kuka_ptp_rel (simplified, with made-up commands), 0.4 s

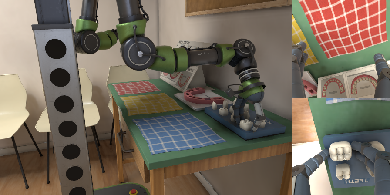R joints 7 1 92 -39 -89 -96, 461 -333 824, 0 1 -100, 2 100 1, 46, tips 0 -31 146, 12 27 147, -12 36 147. L joints 31 -24 133 -22 -75 -147, 299 399 940, 0 0 -100, 42 91 0, 126, tips 0 75 145, 12 -74 147, -12 -74 147. Torso joints 703. Base. Camera -52 -913 1147, 26 92 -30, 96 -28 -4

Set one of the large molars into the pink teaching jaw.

R: GRIP(22.5)
R: SET_thumb({thumb_x 0.0, thumb_y 14.6, thumb_z -3.5})
R: SET_index({index_x 0.0, index_y -7.9, index_z -2.8})
R: SET_middle({middle_x 0.0, middle_y -11.5, middle_z -2.3})
L: PTP_REL {A1 -0.05, A2 0.00, A3 0.02, A4 -0.03, A5 -0.03, A6 0.03}
